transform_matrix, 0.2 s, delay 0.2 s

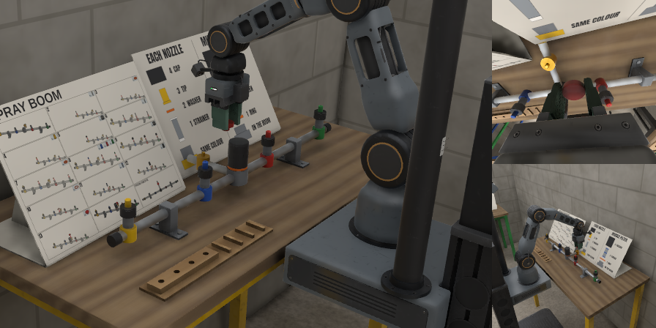R 487 -16 138, -1 -1 -100, 0 -100 1, 34. Base. Camera -529 1365 798, 52 -75 -41, -81 -59 5
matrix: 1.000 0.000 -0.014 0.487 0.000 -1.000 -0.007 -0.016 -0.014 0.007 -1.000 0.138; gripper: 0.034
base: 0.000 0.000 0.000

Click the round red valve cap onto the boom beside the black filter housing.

matrix: 1.000 0.000 -0.010 0.511 0.000 -1.000 -0.003 0.033 -0.010 0.003 -1.000 0.109; gripper: 0.000
